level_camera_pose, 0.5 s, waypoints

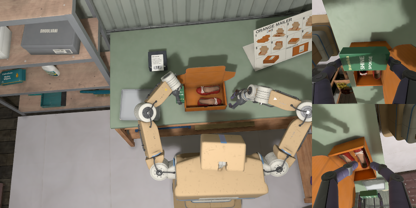R 282 1663 564, -36 93 12, -32 0 -95, 26, tips 0 -21 146, 0 21 147. L -11 1675 618, 22 98 0, -3 0 100, 93, tips 0 57 146, 0 -53 147. Base. Camera 2620, -9 94 32, 100 9 0
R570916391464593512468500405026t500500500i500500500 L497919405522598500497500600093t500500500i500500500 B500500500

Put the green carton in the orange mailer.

L513932410522597501495500600078t500491501i500515500
